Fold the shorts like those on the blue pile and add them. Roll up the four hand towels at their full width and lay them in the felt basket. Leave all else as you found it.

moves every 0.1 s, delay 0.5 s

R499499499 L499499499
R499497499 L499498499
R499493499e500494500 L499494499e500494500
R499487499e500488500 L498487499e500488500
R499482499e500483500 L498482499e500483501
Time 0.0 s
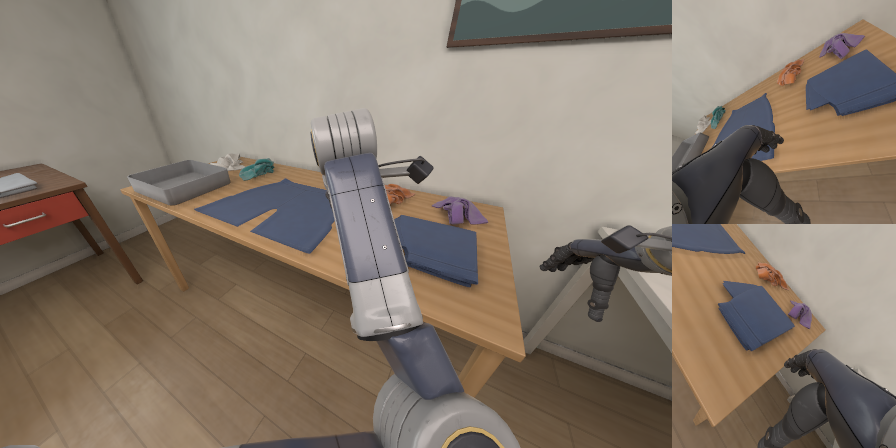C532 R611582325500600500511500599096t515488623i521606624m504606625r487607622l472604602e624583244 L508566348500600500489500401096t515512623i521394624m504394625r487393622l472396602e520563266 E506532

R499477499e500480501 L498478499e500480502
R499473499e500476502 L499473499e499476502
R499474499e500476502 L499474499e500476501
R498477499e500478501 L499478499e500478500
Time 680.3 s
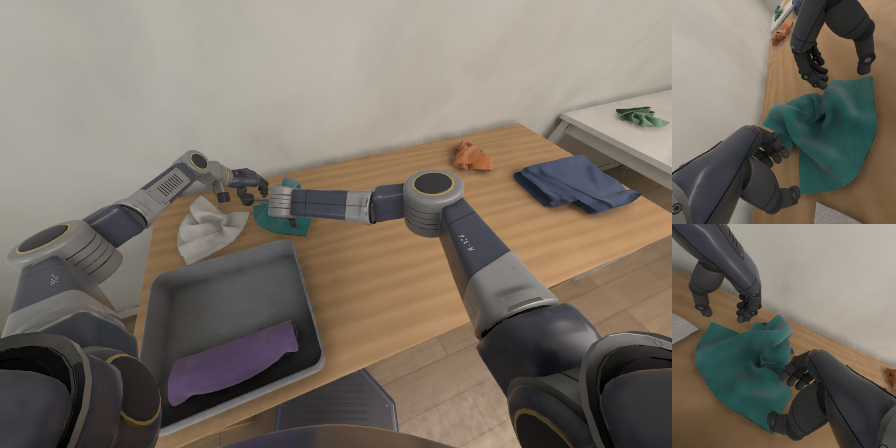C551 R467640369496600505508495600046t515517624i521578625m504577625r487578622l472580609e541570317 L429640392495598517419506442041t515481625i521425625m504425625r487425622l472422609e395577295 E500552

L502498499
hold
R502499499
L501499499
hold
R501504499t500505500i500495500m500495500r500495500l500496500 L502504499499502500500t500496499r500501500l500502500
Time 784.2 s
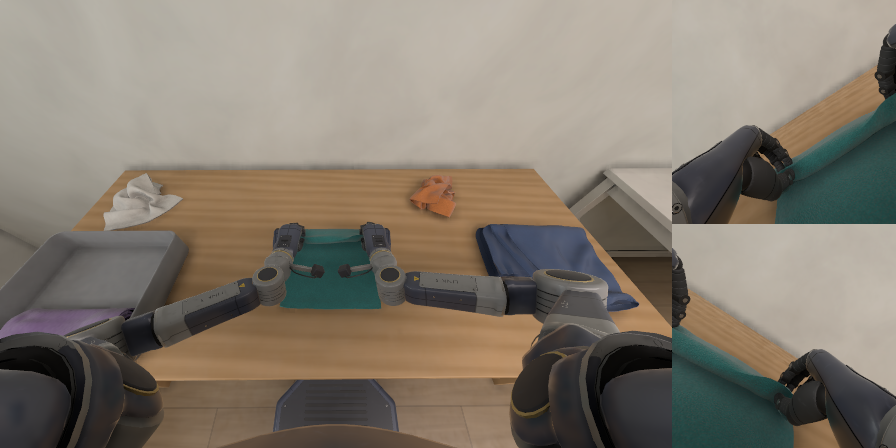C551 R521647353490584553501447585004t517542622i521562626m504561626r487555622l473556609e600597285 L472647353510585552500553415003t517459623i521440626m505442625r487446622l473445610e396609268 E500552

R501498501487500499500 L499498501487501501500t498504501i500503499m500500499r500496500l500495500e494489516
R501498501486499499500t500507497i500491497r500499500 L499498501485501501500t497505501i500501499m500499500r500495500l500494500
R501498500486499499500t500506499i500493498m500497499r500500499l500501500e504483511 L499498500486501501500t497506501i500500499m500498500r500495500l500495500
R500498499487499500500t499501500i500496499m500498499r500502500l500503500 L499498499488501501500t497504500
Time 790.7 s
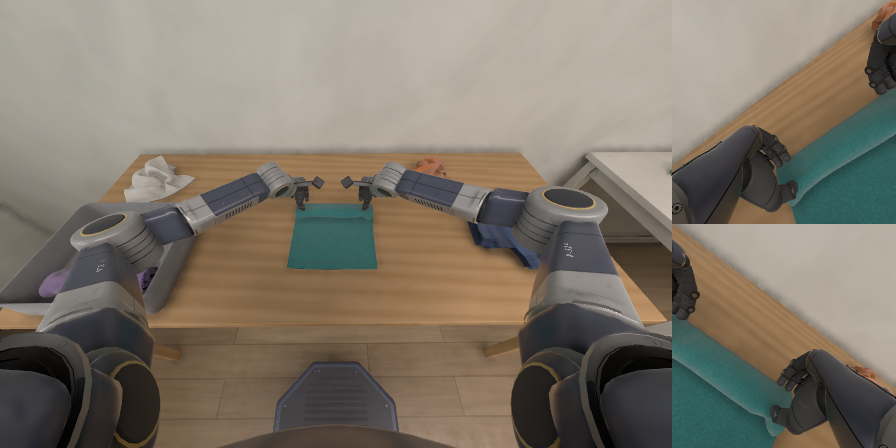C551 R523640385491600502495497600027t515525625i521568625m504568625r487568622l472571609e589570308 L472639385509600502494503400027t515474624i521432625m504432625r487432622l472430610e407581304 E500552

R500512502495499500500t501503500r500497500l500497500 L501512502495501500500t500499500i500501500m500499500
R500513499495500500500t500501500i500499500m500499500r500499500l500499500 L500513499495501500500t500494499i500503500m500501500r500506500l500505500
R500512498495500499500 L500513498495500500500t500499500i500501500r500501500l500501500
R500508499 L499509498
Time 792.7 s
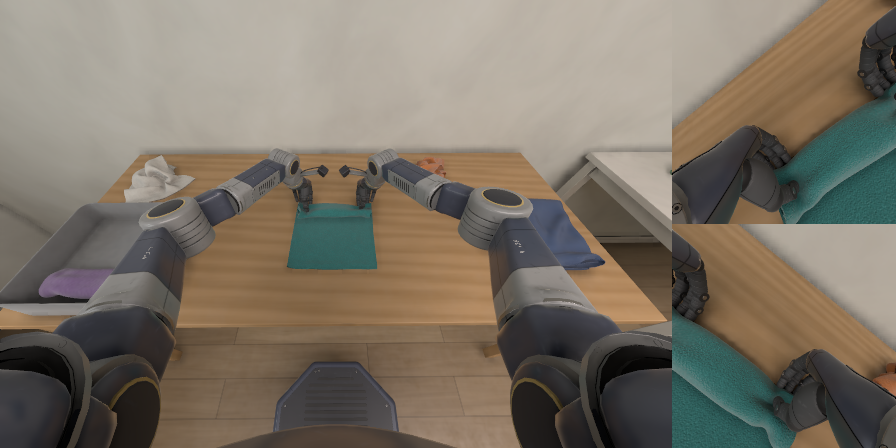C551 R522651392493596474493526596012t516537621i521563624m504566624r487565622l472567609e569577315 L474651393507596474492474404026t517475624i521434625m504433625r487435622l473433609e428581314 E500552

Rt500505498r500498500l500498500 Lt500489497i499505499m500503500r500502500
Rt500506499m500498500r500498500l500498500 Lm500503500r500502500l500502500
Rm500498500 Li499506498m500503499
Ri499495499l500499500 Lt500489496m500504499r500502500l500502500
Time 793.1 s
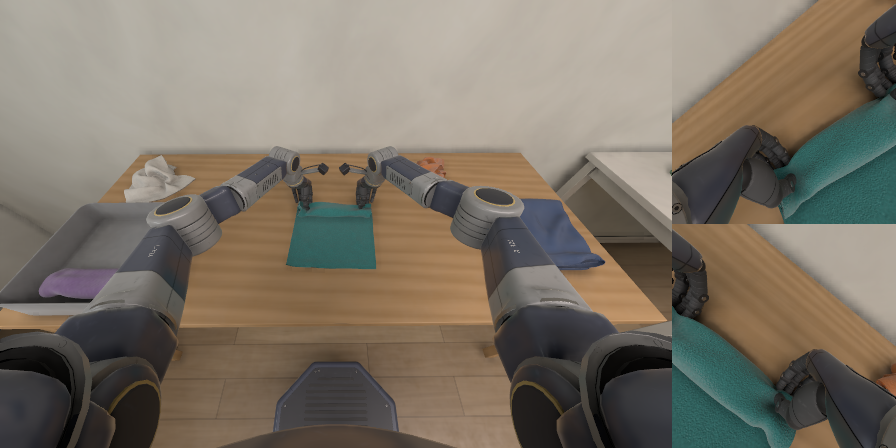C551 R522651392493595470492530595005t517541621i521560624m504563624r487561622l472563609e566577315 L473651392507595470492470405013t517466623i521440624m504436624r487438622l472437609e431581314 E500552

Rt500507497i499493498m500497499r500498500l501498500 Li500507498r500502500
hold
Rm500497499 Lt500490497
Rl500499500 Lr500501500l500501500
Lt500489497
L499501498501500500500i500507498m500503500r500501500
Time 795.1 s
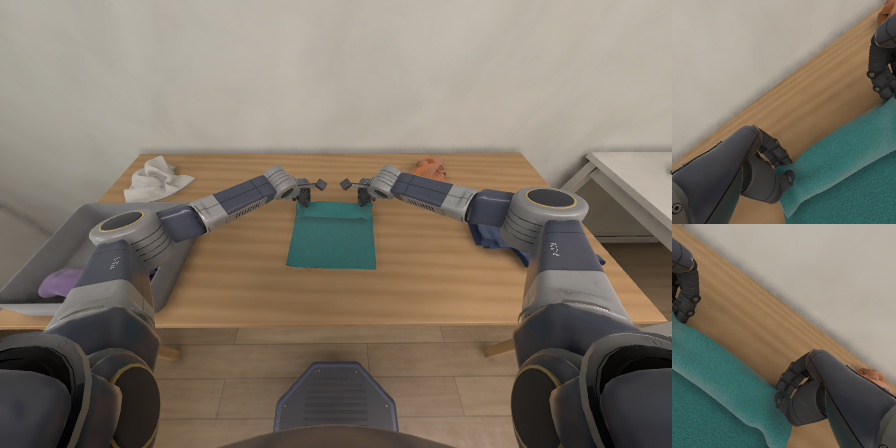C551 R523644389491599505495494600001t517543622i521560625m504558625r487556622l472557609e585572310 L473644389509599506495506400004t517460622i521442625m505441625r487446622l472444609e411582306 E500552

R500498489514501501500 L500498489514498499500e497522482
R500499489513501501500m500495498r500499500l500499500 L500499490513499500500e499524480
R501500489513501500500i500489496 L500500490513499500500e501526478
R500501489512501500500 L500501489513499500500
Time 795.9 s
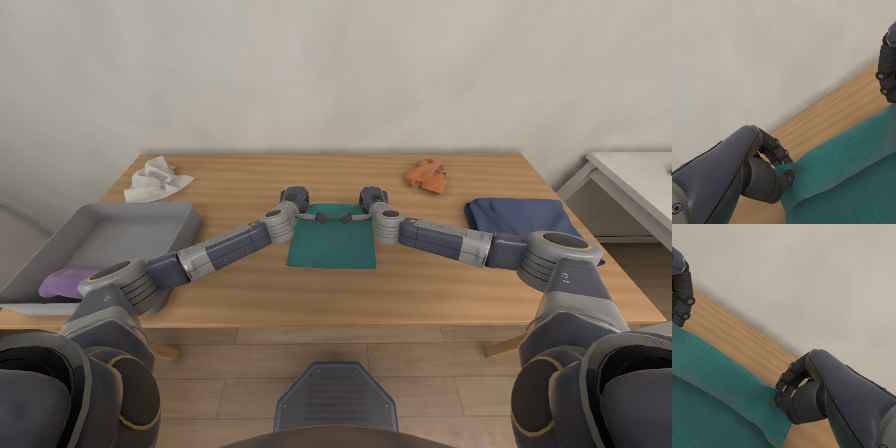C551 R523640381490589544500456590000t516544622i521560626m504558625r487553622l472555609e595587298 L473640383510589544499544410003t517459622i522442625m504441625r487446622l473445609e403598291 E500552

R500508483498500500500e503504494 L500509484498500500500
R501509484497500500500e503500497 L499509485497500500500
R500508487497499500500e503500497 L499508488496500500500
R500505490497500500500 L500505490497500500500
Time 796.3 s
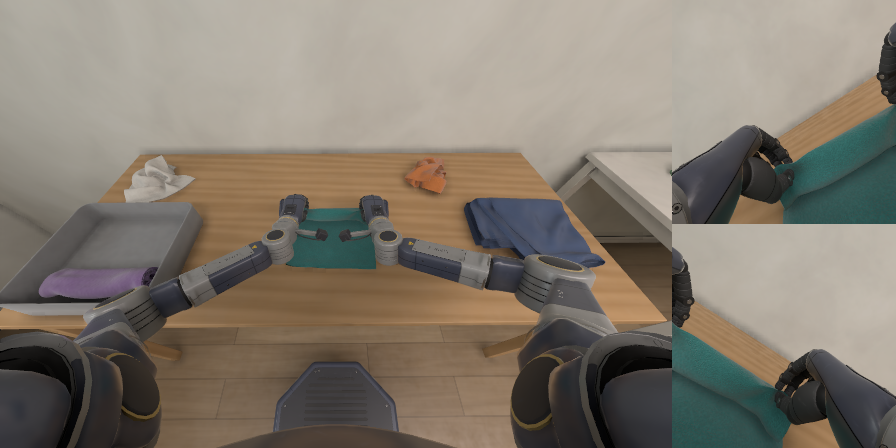C551 R522641375491582556501443582000t516544622i522559625m503557625r487553622l472555609e596596291 L473641377510582557500557418003t517459622i522442625m504441625r487446622l473445609e403607281 E500552

R500502494 L500502494r500501500
R500500497
hold
hold
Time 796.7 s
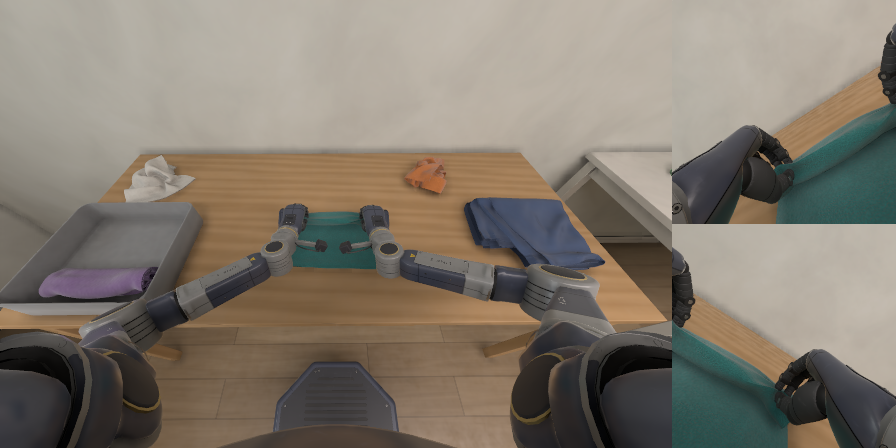C551 R523644369490583555501445584000t516543622i522559625m503557625r487553622l472555609e598598288 L473644371510583555500555417003t517459622i522442625m504441625r487446622l473445609e402610276 E500552

R501500499504500500500t500509497 L499499499504500500500e501503496
R501500499509500500500t500508497i499491497 L498499499509499500500e504509489
R501499498511501501500t500507498m501497499 L498500498511499499500
R502499498510501501500t500506498i499492498 L498499498509499499500t500491497i499509497
R502499499501500500500t500503499i499494498m501498499r500501500l500501500 L499499499501500500500t499492498m500503499
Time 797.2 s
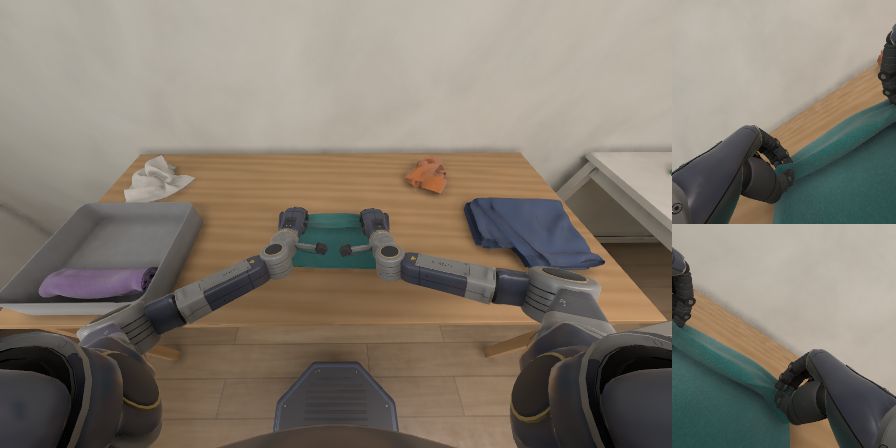C551 R522646366490584553501447585000t516543622i522559625m503557625r487553622l472555609e598598287 L473646368510584553500553415003t517459622i522442625m504441625r487447622l473445609e402610275 E500552

R501499500492500499500t499497501i499497499m500499500r500504500l500504500 L499499500492500501500t499493498i499508497
R500498501488499499500t499493502i499499500m500501500r500506500l500505500 L499499501488501501500t499494499
R500498500487499499500t499491502i499501500m500503500r500507500l500506500e504481514 L500498500487501501500t499495499i499508498l500501500
R500498499488499500500t499492501i500502500m500503500 L500498499488501501500t499497499i499505498m500503499r500499500l499499500
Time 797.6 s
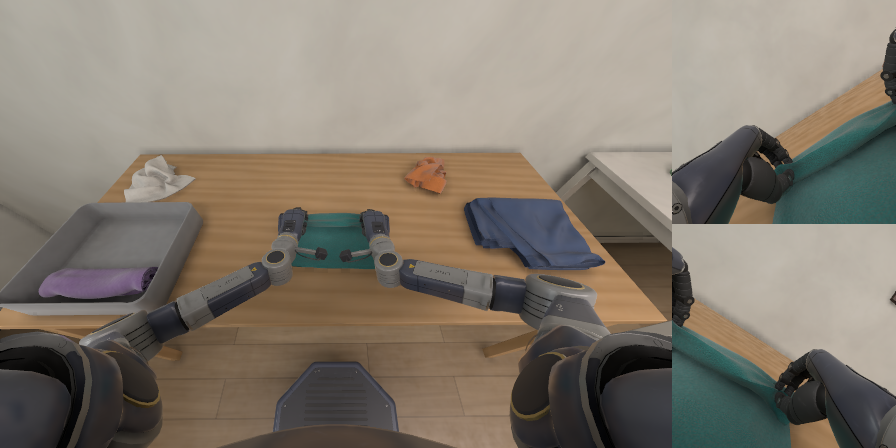C551 R523646366490578561501439579000t516543622i522559625m504557625r487553622l472555609e598602284 L473646368510578561501562421003t517459622i522442625m504441625r487447622l473445609e403614271 E500552

R500498499489499500500t499496501 L501498498489501500500t499502500i500501499m500501499r500496500l499495500
R499498499490499499500t500499500 L500499498490501500500t498506501i500499500m500499500r500493500l500494500
R499499499490499499500t500499500i500502500m500502500r500502500l500503500 L500499499491501500500t499508501i500496500m500497500r500492500l500493500
R500499499491499500500 L500499500491501501500t499507501m500496500l500495500e497483517
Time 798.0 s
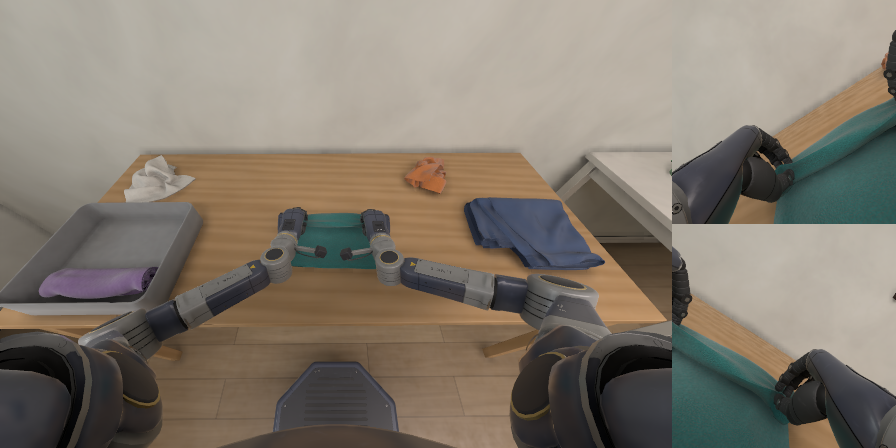C551 R523646367490583555501444583003t516540623i521558625m504557625r487556622l472558609e598600285 L472646369510583555500556417003t517459622i521442625m504441625r487447622l473445609e402612273 E500552

R500499499492499500500 L500499499492501501500i500497500m500498500
R500499499492499499500 L500499499492501500500t500501500
R500499499492499499500t500498500i500503500m500502500r500502500l500502500 L500499499492501500500t500502500i500498500m500498500r500498500l500497500
R500499499491499500500e497482512 L500499499491501501500t500501500
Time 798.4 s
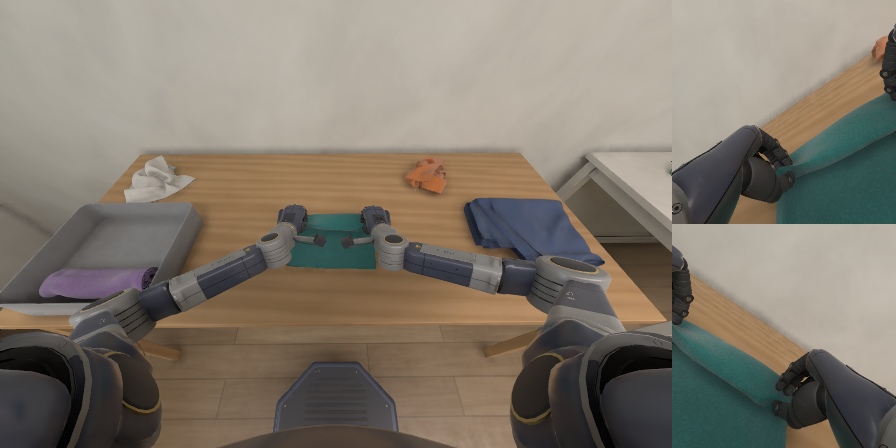C551 R523646366490591540499459591012t515533625i521560625m504560625r487561622l472562609e599593290 L472646368510591540499541409006t516463623i521442625m504441625r487443622l472441609e400605280 E500552

R500499499489499500500t500497500i500504500m500503500r500503500l500503500 L500499499489501501500t500504500i500496500m500496500r500496500l500496500
R500499499489499499500t500497500m500503500r500503500l500503500 L500499499489501500500t500503500
R500499498491500499500i500502500 L500499498491500500500
R500497498494500500500 L500498498494500500500
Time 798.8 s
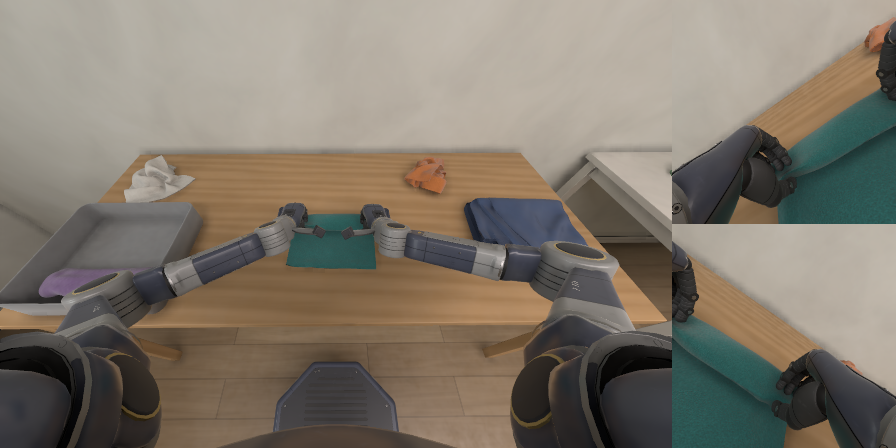C551 R523646365490596528498472596015t515532625i521561625m504562625r487562622l472564609e599587294 L472646367510595528497528404016t515469624i521438625m504438625r487438622l472436609e399599286 E500552

R500496499497500500500t500499500i500501500m500501500 L500496499497501500500m500499500l501499500e501491507
R500496499498500500500 L501496499498501501500
R500496499 L500496499
R501495500 L500495499
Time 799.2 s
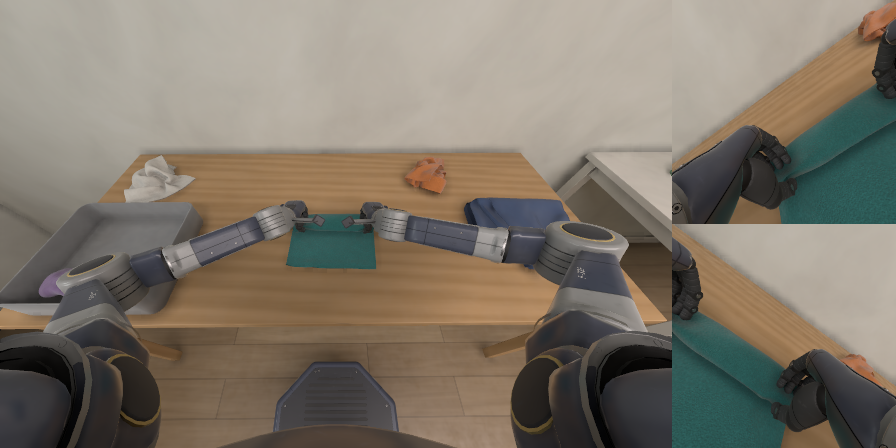C551 R523646365491599512496487599021t515529625i521565625m504565625r487565622l472567609e598579299 L472646367510599513495513401022t515472624i521435625m504435625r487434622l472432609e399592292 E500552

R501495500501500500500 L500494500501499500500
R500494500502500500500 L500494500
R500494500t500499500i500501500m500501500r500501500l500501500 L500494500501500500500t500501500i500499500r500499500l500499500
R500493503499500500500 L499494504500500500500
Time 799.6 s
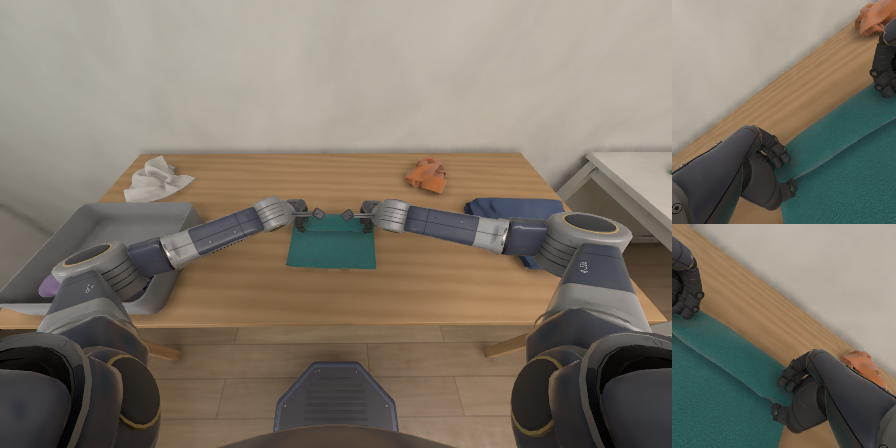C551 R523645364491599506496494600024t515528625i521566625m504566625r487567622l472569609e598577300 L473645366509599506495507400024t515473624i521434625m504433625r487434622l473431609e399589294 E500552

R500492507498500500500t501498500r500502500l500502500 L499492508498500500500t500502500i500498500m500499500r500498500l500498500
R499492509497499500500i500501500m500501500 L500491509497500500500
R500492509497499499500e495488507 L501492508497501500500
R500494505498500500500e495491506 L500495505
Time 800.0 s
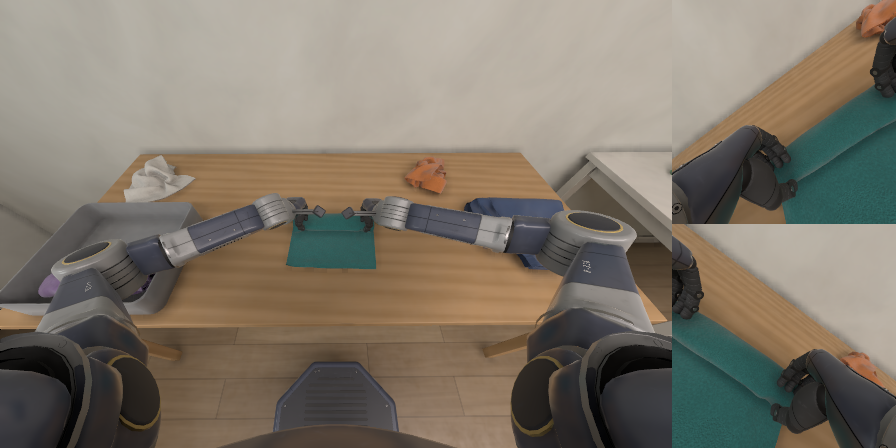C551 R523643365491599507496493600024t515527625i521567625m504567625r487567622l472569609e598576300 L473643366509599507495507400024t515473624i521434625m504433625r487434622l473431609e399588295 E500552

L500498501
hold
hold
hold
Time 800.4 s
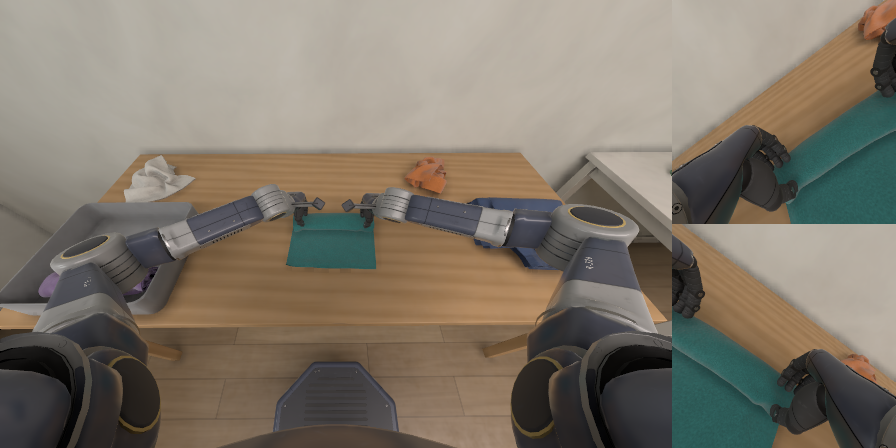C551 R523640367491600504495495600027t515526625i521568625m504568625r487568622l472570609e597573301 L472640369509600504495505400027t515474624i521432625m504432625r487432622l473430609e400586297 E500552

hold
hold
L500500498
hold
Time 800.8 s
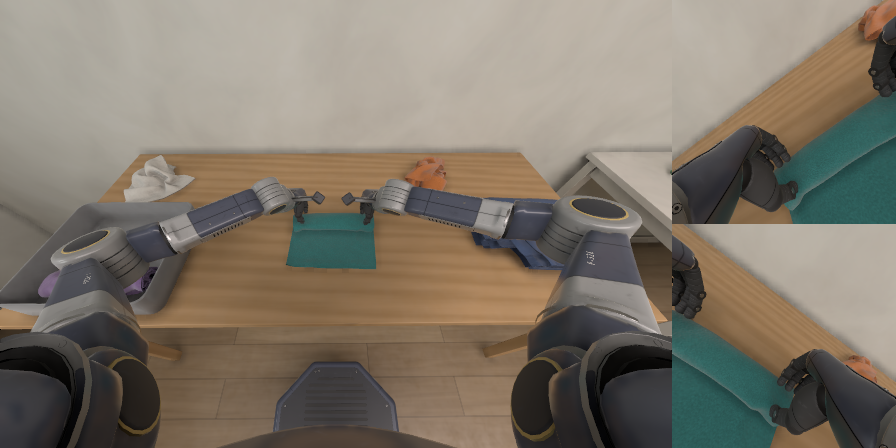C551 R523638369491600502495497600028t515525625i521568625m504568625r487569622l472571609e597571303 L473639371509600503494503400028t515475624i521432625m504432625r487431622l473429609e401584298 E500552

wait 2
R499505509495500499500t500493500i500507500m500507500r500507499l501508500 L501505507495500500500t500507500i500493500m500492500r500493500l500493500
R499510519490499499500 L501510515489501501500
R498512524488499499500 L501511518488501501500e520490519
R498512522489499500500t500499500i500501500m500501500r500501500l500501500 L502511516489501500500t500501500i500499500m500499500r500499499l500499500e521492517
R498512512492499500500l500499500 L502512509492500500500
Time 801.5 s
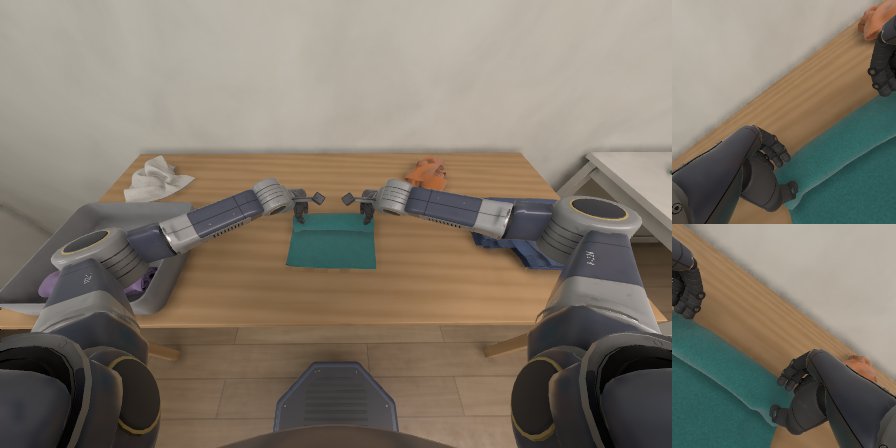C551 R523639369491600502495497600028t515525625i521568625m504568625r487569622l472571609e597571303 L473639370509600503494503400028t515475624i521432625m504432625r487431622l473429609e401584298 E500552

R500513502495499500500i500499500m500499500r500499500l500498500 L500514502495500500500t500498500i500499500m499500500r500502500l500502500
R500514498496500500500i500499500m500499500 L500514499496501500500t501494500i500502500m500501500r500505500l500505500
R500513499496500500500 L500513499496500500500t500499500i500501500m500501500r500501500l500501500
R500508499 L500509499497500501500t500501500r500499500
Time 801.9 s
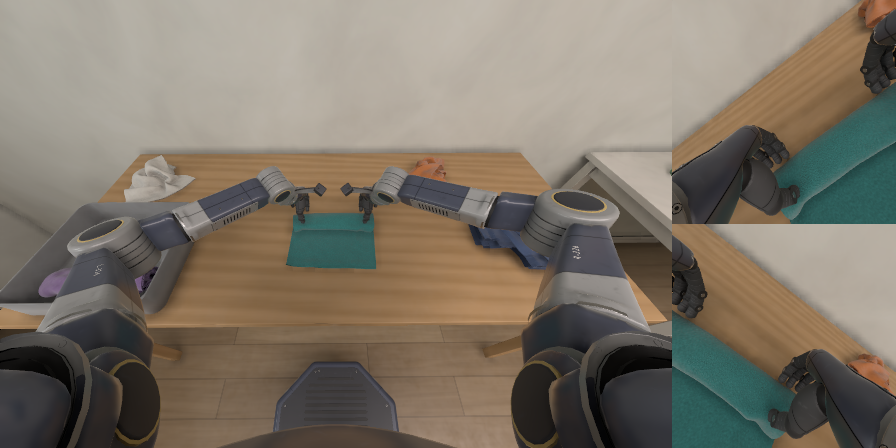C551 R523643375492599490495510599040t515519625i521575625m504575625r487575621l473578609e590570307 L473643375508599490494490401041t515481624i521425625m504425625r487425622l473423609e406582303 E500552

R500503499 L499504499
Rt499501500 Lt499503500
hold
Rt499502500i500498500m500498500r500499500l500498500 Lt499501500i500501500m500501500r500502500l500501500
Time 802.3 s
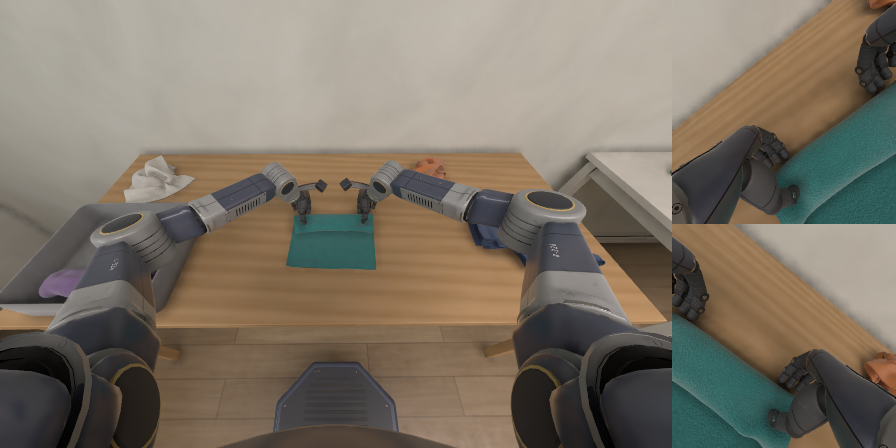C551 R522649378492598479493520598039t515520625i521574625m504574625r487575621l473577609e584574310 L473649378508598480493480402039t515479624i521425625m504425625r487427622l473425609e412583306 E500552

R501501499500500499500t500504500m500499500r500493500l500494500 Lt499499500r500505500l500505500
R501501499499500499500t500501500i500499500r500497500l500497500 L500501499500500500500t499501500r500502500l500501500
R501501500499500500500t500503500i500499500m500499500r500494500l500494500 L500501499499500500500t499500500r500504500l500504500
R501501500499500500500t500508498i500496499m500497499 L499501499499500500500t499494500i500503500m500502500
R500501499499500500500t500506500i500495500m500495500r500498500l500498500 L499501499499500500500t499497500i500504500m500505500
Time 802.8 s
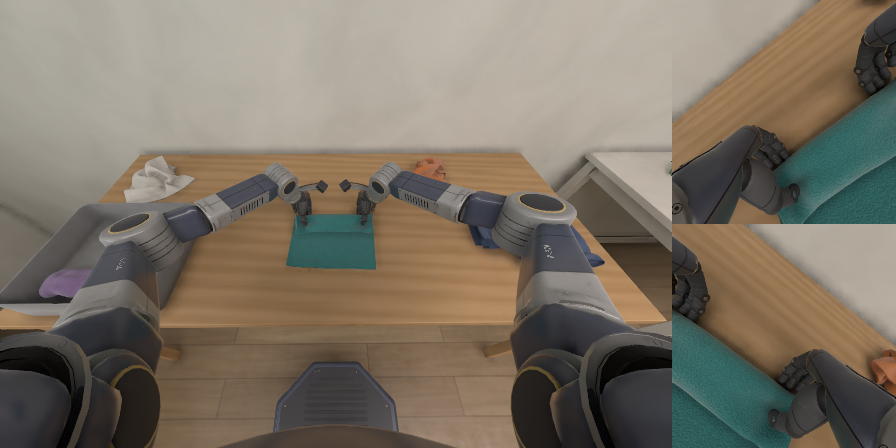C551 R522651378492597477493522597039t515520625i521573625m504574625r487574621l473576609e583575310 L473651378507597477493477403038t516479624i521427625m504426625r487426622l473424609e413584307 E500552

R500501499499500500500m500495500r500498500l500499500 L499501499499500500500i500504500r500503500l500503500
R500501500499500500500t499504500i500497500m500496500l500499500 L500501500499500500500t499496500i500504500m500505500l500503500
R500501500498500499500t499506500i500496500m500495500r500497500l500497500 L500501500498500500500i500504500m500505500r500504500l500504500
R500501500498500499500i500496500r500497500 L499501500i500505500m500505500
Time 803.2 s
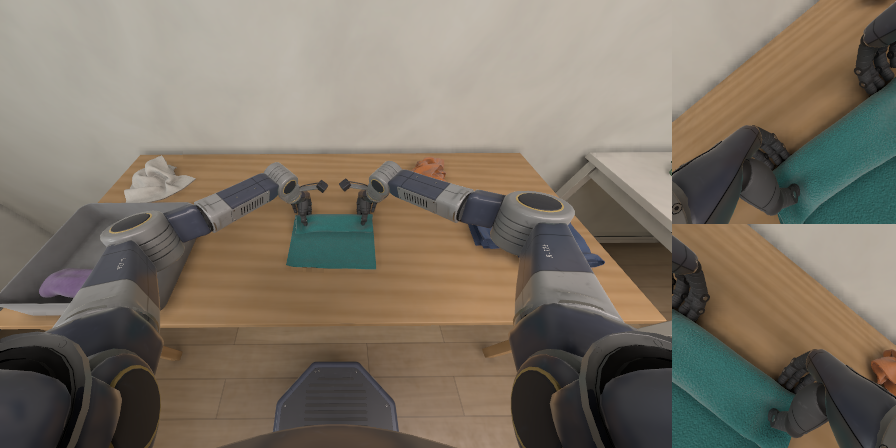C551 R522651378493597476493524597037t515520625i521572625m504572625r487570621l473572609e582575311 L474651378507597476493476403037t516479624i521428625m504427625r487430622l473427609e414584307 E500552

R500501500498499500500t500508499i500498500m500499500r500495500l500495500 L499501500498501501500t499495500
Rt501516496i500494498m500497499r500494500l500495500 Lt499498500i500501500m500501500r500503500l500503500
R501501499t501521494i500491497m500496498l500495500 L500501500500500500500t499491498i500503499m500502499r500505500l500505500
Lt500484496i500507498m500504499r500505500l500505500
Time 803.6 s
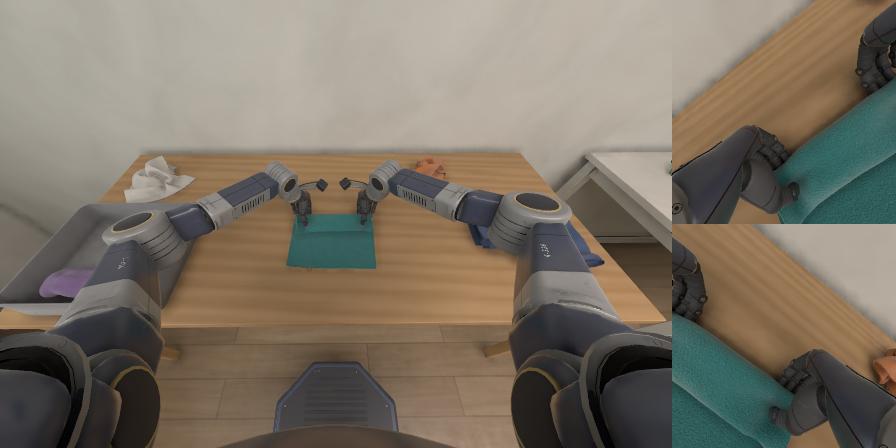C551 R522651379492596473493526596029t516523625i521567625m504567625r487567621l473569609e581575311 L474651378507596474493474404031t516477624i521432625m504432625r487433622l472431609e415584308 E500552

Lt501480495i500509497m500505498
Rt501513496i499495499m500498500
Rt501513496r500499500 Li500506498m500504499r500502500l500501500
Ri499494499m500498500l500499500 Lt500487496i500506499l500502500
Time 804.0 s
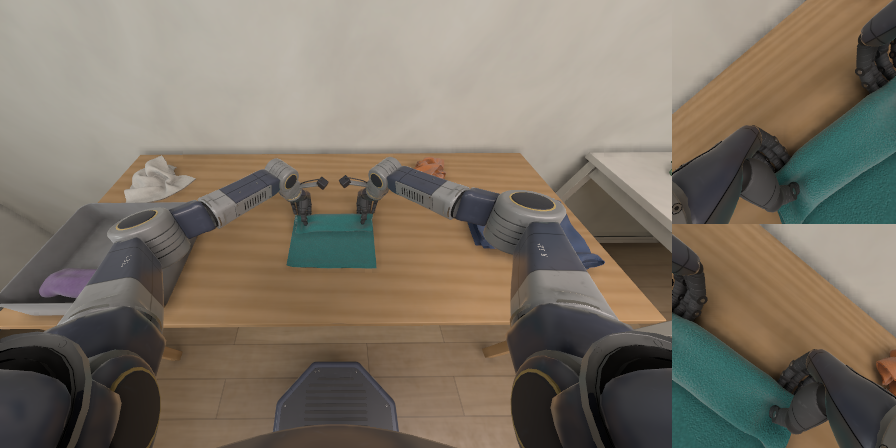C551 R522651379493595470492529595023t515526625i521564625m504564625r487562621l472564609e580576312 L473651378506595470492471405026t516477625i521436625m504436625r487436622l472434609e416583309 E500552

Rt501514496m500497499r500498500
Rl500498500 Lt500486496i499506499m500504499r500502500
Ri500493498r500498500 Li499507498l500501500
Rt501515496m500497500 Lt500485496m500505499r500502500l500502500
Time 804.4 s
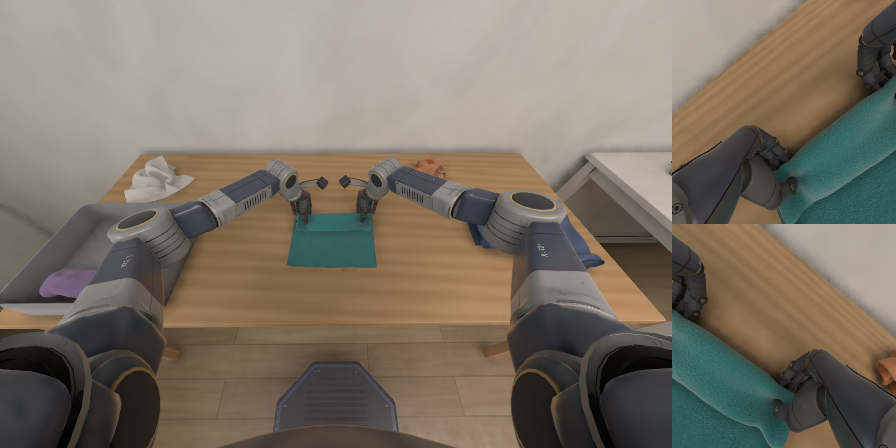C551 R522651379493595470492529595013t516533623i521560624m504561624r487559621l472561609e580576312 L474651378507595470492471405015t517469623i521440624m504439624r487441622l472439609e416583309 E500552

Rl500499500 Li500507498r500502500
R501500499503501500500t501515495r500499500e503496500 L499500498502500500500
R502497497507501500500t501516495i500492498m500496499r500498500l500498500 L499497497507499500500i500508498r500502499l500501500
R502495496510501500500 L499495495510499500500t500485495m501505498
R501494495511501500500 L499493495511499500500r501502499l500501500e485499492
R501493495511501500500t501516495i499491497m500496499r500498500l500499500 L499493495511499500500i500509497m501505498e486499492
R502492495511501501500 L499492495511499499500e487502491
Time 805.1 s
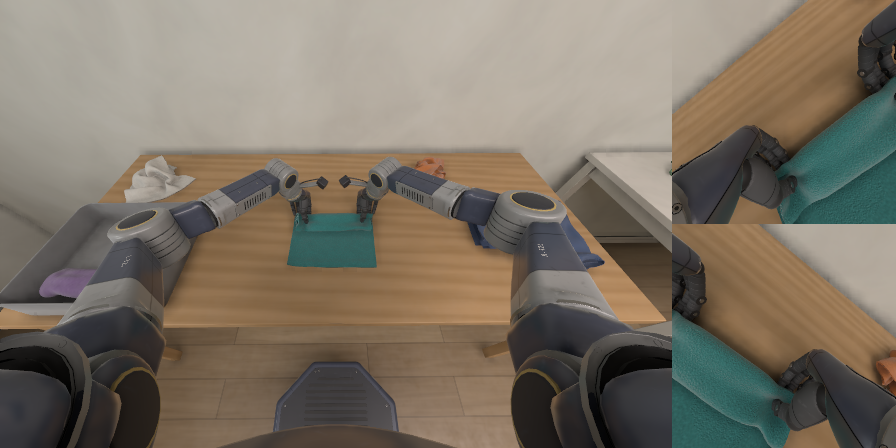C551 R522651379493595470492529595011t516533624i521559625m504560625r487557622l472559609e580576312 L474651378507595471492471405013t517468624i520441625m503440625r487443622l472442609e416583309 E500552

R502491494511501501500 L499492494511499499500
R501490492512501500500l500499500 L499490492513499499500r500501500l500501500
R500490490513502500500t501516494r500499500 L499490490514499500500t499486496
R501490489514502501500m501496498 L500489490513498499500
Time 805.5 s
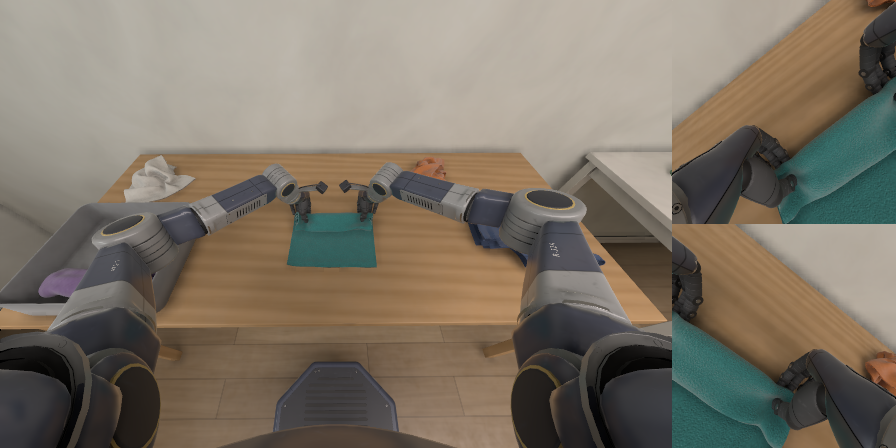C551 R522649378493598483493517598010t516534624i522559625m504559625r487556622l472557609e585573309 L473649377507598483493483402011t517467623i521441625m504441625r487445621l472443609e411583306 E500552

R501491489514501501500 L500491489513498499500
R501493489514501501500t501515495e510514488 L499493488514499500500m500505498r500502500e492515483
R500495488514501501500e508517487 L499494489515499500500t499486495i499510497m500506498e493517482
R500495488515501500500i499490497e507521486 L500495489515499499500e495520480
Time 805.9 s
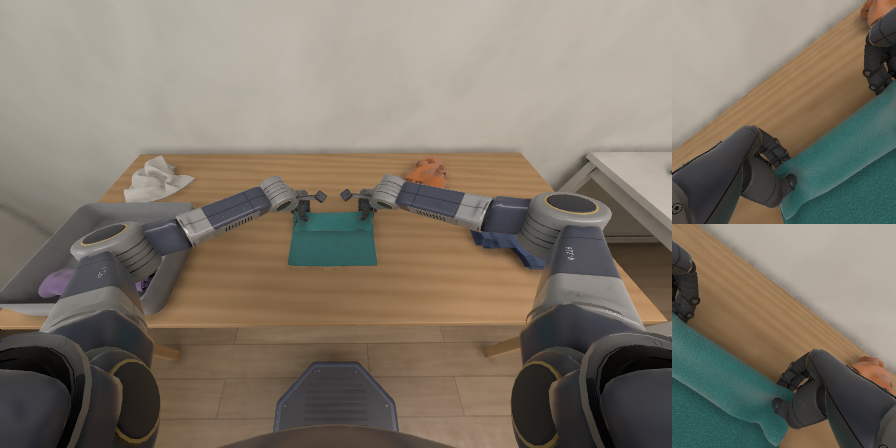C551 R522645376492600500495500600009t516535624i521559625m504558625r487555622l472556609e591572306 L473645375509600500494501400010t518466623i521441625m504442625r488445621l472444609e404585300 E500552

R501496489515501500500 L500497488514499499500l501501500
R501499489514501501500 L499498489514499499500
R500500489513501501500i500489496m500495498r500499500 L499500490513499500500r500502500
R500501489512501500500 L500501490513499500500
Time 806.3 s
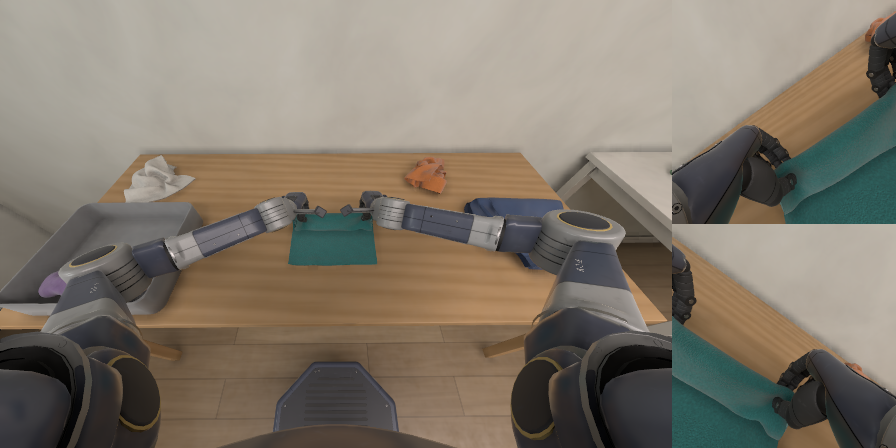C551 R523641372490597521497478598008t516536624i521560625m504559625r487554622l472555609e597577300 L473641372509597521497522402009t517465623i521441625m504441625r488446622l472445609e400591293 E500552

R501501488511501500500e500516487 L500501488511499499500e503518478
R500502485508501500500e501512489 L500502485508499499500e501512481
R500504483505501500500e501510490 L500504483505499500500
R500507482 L500506483i499511496
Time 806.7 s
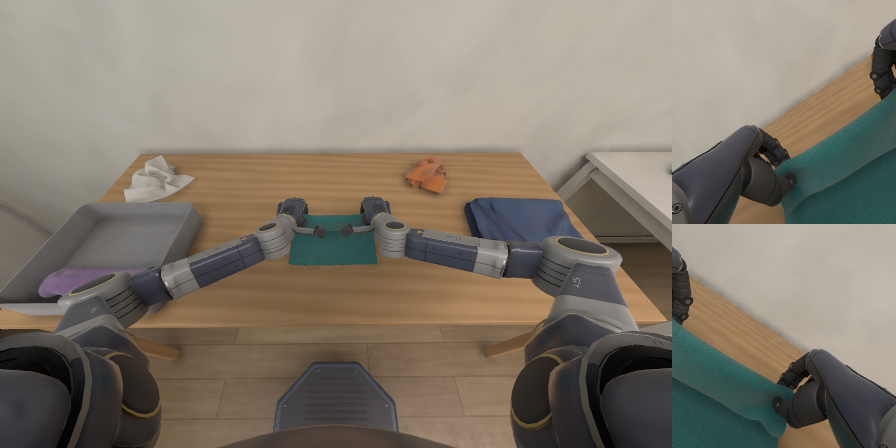C551 R523639368490590542499458591008t516536624i521561626m505559625r487554622l472555609e600587293 L473639368511590542499542409009t517465623i521440626m504441626r488446622l473445609e398601283 E500552

R500508483499500500500 L500507483499500500500
R500508484497500500500t500515495 L499509484497500500500
R500508485496499500500 L499508486496500500500
R501506488497499500500 L500506489497500500500
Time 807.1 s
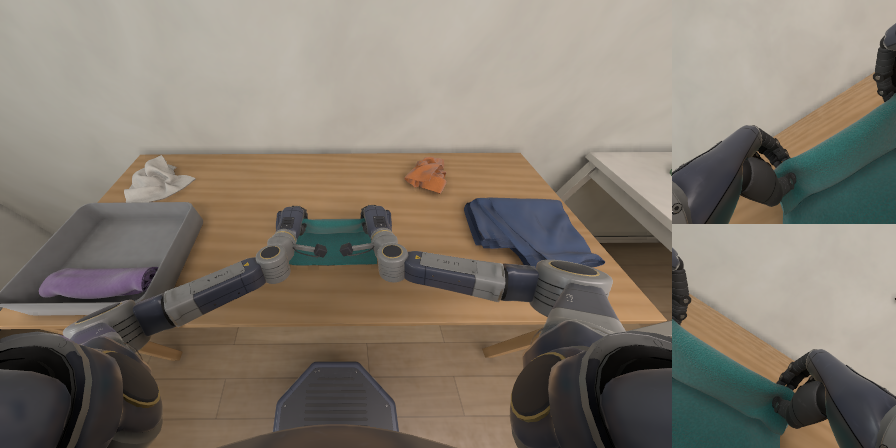C551 R522640364490583556500444583008t516537624i521560626m504559625r487554622l472555609e600595287 L473640363511582556500556417009t517464623i521440626m504441626r487447622l473446609e399608274 E500552

R501504492498500500500 L500504492498501501500
Rr501498499
Lt500486496
hold
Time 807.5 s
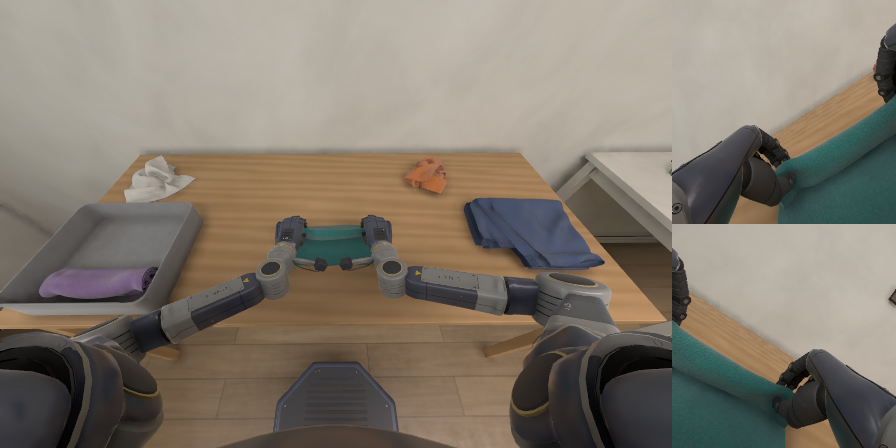C551 R522643357490582556501444583008t516536624i521560626m504559625r487554622l472555609e601598284 L473643357510582556501556417009t517464623i521440626m504441626r487447622l473446609e398611268 E500552

R500499499
R501499499502500500500 L499499499503499500500i500512496m500507497l500501500
R501499499507501500500e499504498 L499499498507499499500
R501500498510501500500 L498499498510499499500r500502499
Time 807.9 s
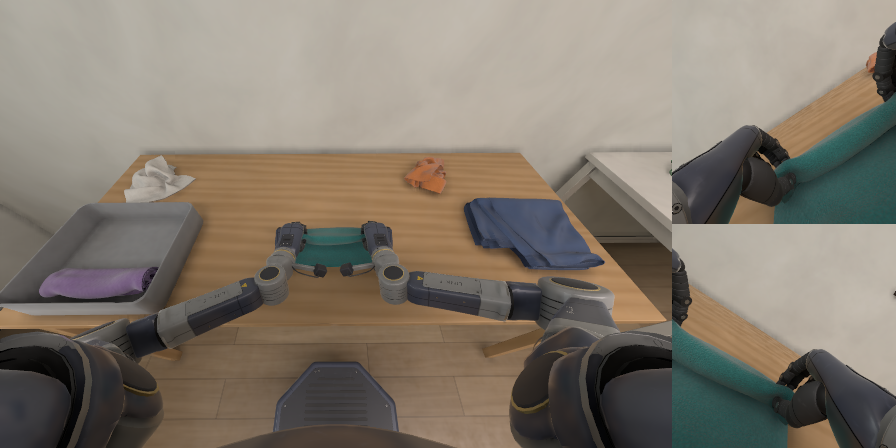C551 R522645353490584553501447585008t516536624i521560626m504559625r487554622l472555609e602599282 L473646353510584553499553415009t517464623i521440626m504441626r487447622l473446609e397610267 E500552

R501499498511501501500 L498499499511499500500
R502499499t500512496i499490497m500495498 L499499499505499500500t499489496i498510497m501506498
R502499500496500499500t500510497i499491498m500496499 L499499500496500500500t499491497i498509497
R502499500489499499500t500509497i499492498l500499500 L499499500490501500500t498492498i499508497m500505498
R501498500487499499500 L498499500487501501500t498493498i500507498
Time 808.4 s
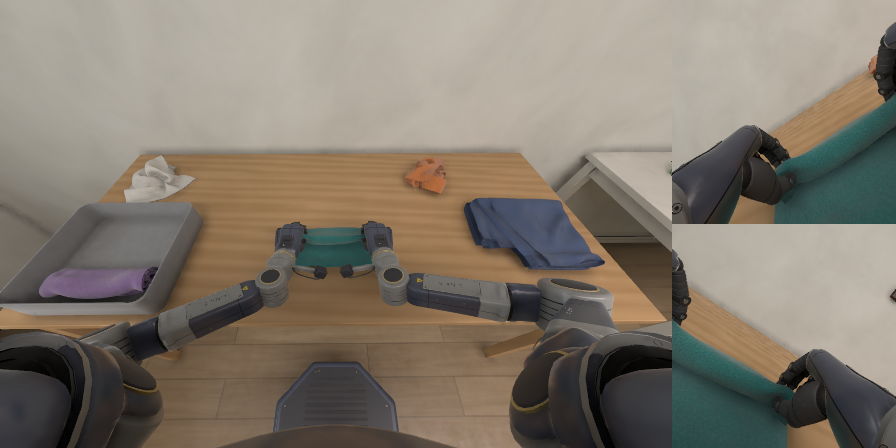C551 R523645353490582556501443582008t516537624i521560626m504559625r488554622l472555609e601599282 L473645353510582557500557418008t518464624i522440626m504442626r487447622l473446609e398611265 E500552

R501498500487499499500t499508498i499493498r500499500 L499498500487501501500t498493498r500501500
R501499500488499499500t499505498i500496498m500499499r500502500l500503500 L499498500489501501500t498496499i500503499m500501499r500497500l499496500
R501499499489500499500t499501500i500500499m500501500r500506500l500506500e502486511 L499498499490501501500t497498500i499500500m500499500r500493500l500495500e496487517
R501498499490500500500t499500500i500501500m500502500r500507500l500507500 L499498499490501501500t497499500i499499500m500498500r500492499l500495499
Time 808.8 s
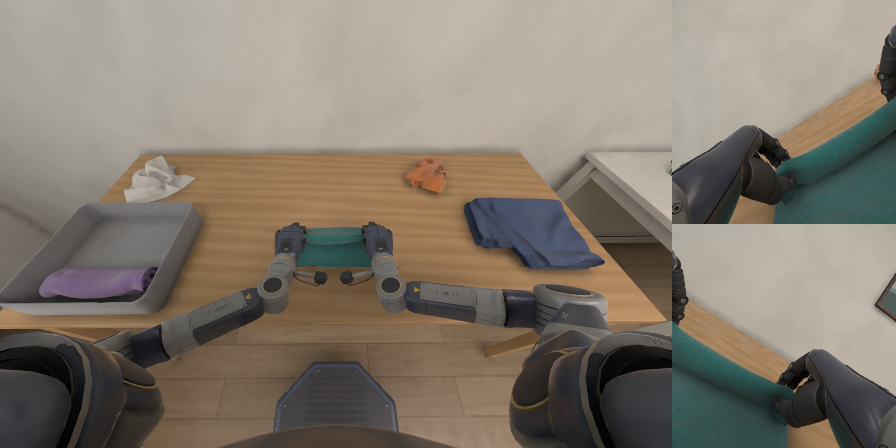C551 R523645353490578561501438579008t516536624i521560626m504559625r488554622l472555609e601601281 L473645353510578561501561421009t518465624i521441626m504442626r487448622l473447609e399613264 E500552

R501498499491499500500t499498500i500503500m500504500r500507500l500507500 L499499499490500501500t497500500i499497500m501496500r500492499l500492500
R501499499491499499500 L499499499491500500500i500498499r500496500
R500499499491499499500t499499499 L501499499492501500500t498499499i500498499m501497499
R500499499492499500500t499500499 L501499499492501501500
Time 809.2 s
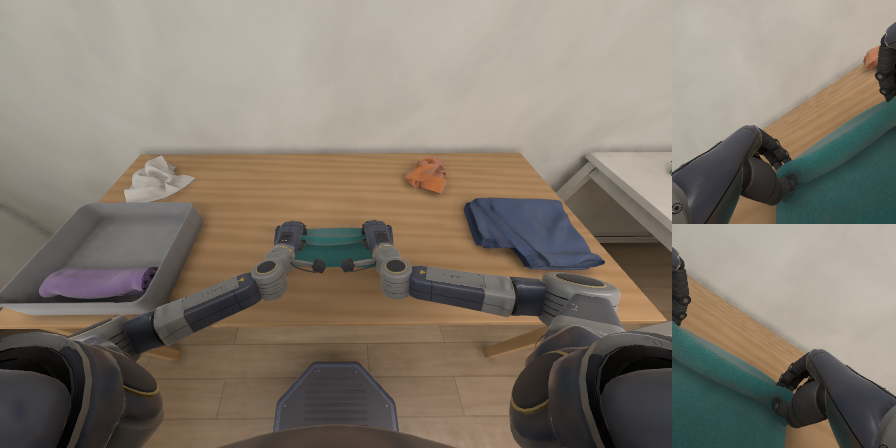C551 R523645353490588545499454589009t516534625i521558626m504558625r488554622l472555609e603596284 L473645353510588546499546411010t518467624i522442626m504443626r487447622l473446609e397609269 E500552

R499499499492499500500t499498500i500502500m500501500r500502500l501503500 L500499499491501501500t499501499i500498499m500497499r500498500l500497500
R500499499490499499500t500499500e498483513 L500499498489501500500t499501499
R500499499489499499500t500497500i500504500m500503500r500504500l500504500 L500499498489501500500t499504499i500496499m500496499r500496500l500496500e499484517
R499499498490499500500l500503500 L501499499490501500500m500497500
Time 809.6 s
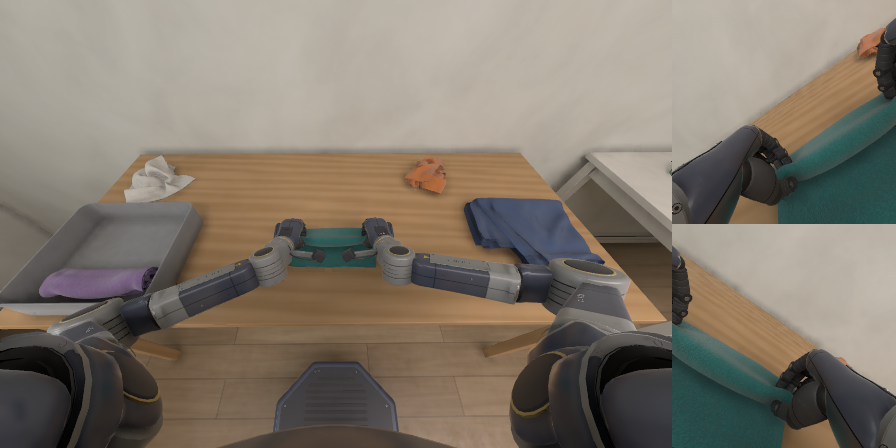C551 R523645352490594532498467594015t516531625i521562625m504562625r488562622l472563609e603591288 L472645352510594533498533406017t515469625i521438626m504438626r487438621l472438609e396604275 E500552

R499498498492500500500i500502500 L500498499492501500500i500497500
R500497499495500500500 L500497498t501500500i500496501m500498501r500501500l500501500
R500496499t500499500m500501500r500501500 L500496499498500501500t502492499i500501500m500501500
R500495499499499500500 L500496499498500501500t502485497i500506499m500503499
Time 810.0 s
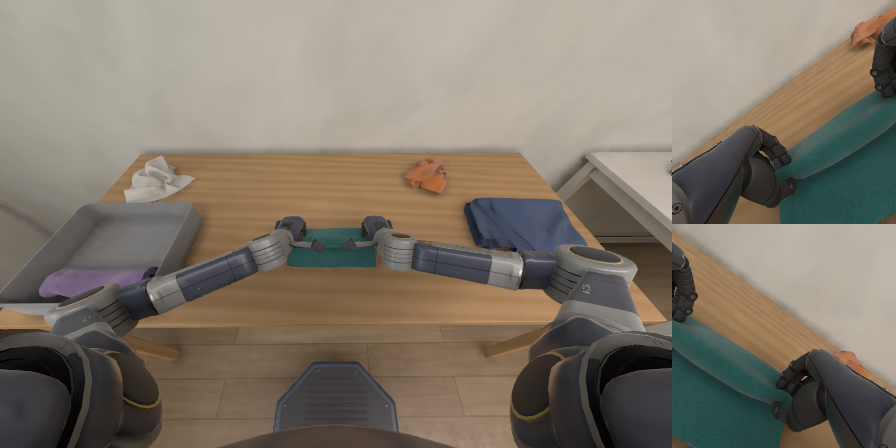C551 R523645352491598519497481598018t515530624i521563625m504563625r488564622l473566609e603585292 L472645352509598519497519402020t514470624i521435625m504435625r487437622l472434609e395600281 E500552

R500495499 L500496499t502483496i500509498m500504499
R500495499500500500500 L500495500t501488497l500501500
R500495500501501500500 L500494500502500499500t500495499i500504500r500502500l500502500
R500495500502501500500 L500494500t500500501i500502500
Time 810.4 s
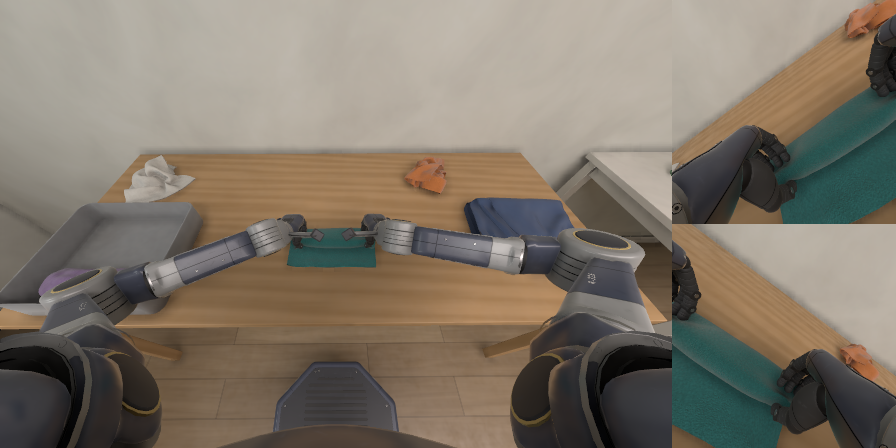C551 R523645351491599507496493600023t515528624i521566625m504566625r488566622l473569609e602580295 L472645351509599508495508400027t514473624i521431625m504432625r487434622l472432609e395595285 E500552

R500494502501500500500t500499500i500501500m500501500l500501500 L500494501t500501500m500501500
R501493506498500500500 L500493506499500501500t500505501i499500500r500499500l500498500
R500492509497500499500t500498500i500502500r500501500l500502500 L500492509497500501500t499510502i500498501m500498501r500495500l500495500
R500492509497499499500m500501500e496488508 L500492509496501500500t499511502i500497501l500495500
